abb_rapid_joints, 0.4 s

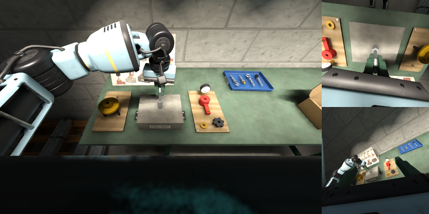R joints 136 138 -23 144 -37 77 38, 107 -353 501, 96 18 -22, 10 -93 -35, 110. L joints 104 12 -84 86 -91 96 -113, 472 4 189, 0 0 -100, 13 99 0, 11. Torso joints 487. Base. Head 0 53. Camera 128 0 541, 60 0 -80, 0 -100 0
T_ROB_R: MoveAbsJ [135.7,137.6,-23.5,143.7,-37.0,76.7,38.3], vmax, fine, tool0;
T_ROB_R: g_MoveTo 110.0;
T_ROB_L: MoveAbsJ [103.7,11.7,-83.6,86.2,-91.3,96.0,-113.4], vmax, fine, tool0;
T_ROB_L: g_MoveTo 11.2;
Set_torso [486.7];
Set_base [0.0,0.0,0.0];
Set_head [0.0,53.0];

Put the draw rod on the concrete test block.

T_ROB_R: MoveAbsJ [135.7,137.6,-23.4,143.7,-37.0,76.7,38.4], vmax, fine, tool0;
T_ROB_L: MoveAbsJ [104.1,12.1,-84.0,86.8,-91.4,95.8,-162.4], vmax, fine, tool0;
T_ROB_L: g_MoveTo 0.0;
